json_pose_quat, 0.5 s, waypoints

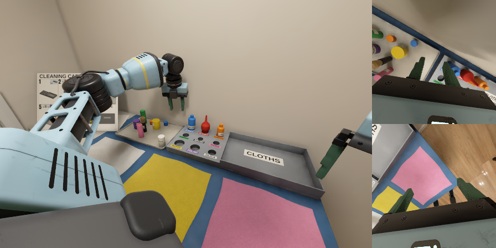R 498 19 203, 0 0 -100, 0 -100 0, 110. L 524 627 127, 15 13 -98, 72 -69 2, 45. Base. Head 55 30. Camera 190 74 406, 50 71 -50, 82 -57 0
{"right": {"position": [0.498, 0.019, 0.203], "rotation": [0.000, -1.000, 0.000, 0.000], "gripper": 0.110}, "left": {"position": [0.524, 0.627, 0.127], "rotation": [0.030, -0.915, -0.390, -0.096], "gripper": 0.045}, "base": [0.000, 0.000, 0.000], "head": [0.961, 0.523]}

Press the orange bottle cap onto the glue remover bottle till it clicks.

{"left": {"position": [0.452, 0.738, 0.126], "rotation": [0.041, -0.796, -0.600, -0.064], "gripper": 0.037}, "head": [0.960, 0.522]}
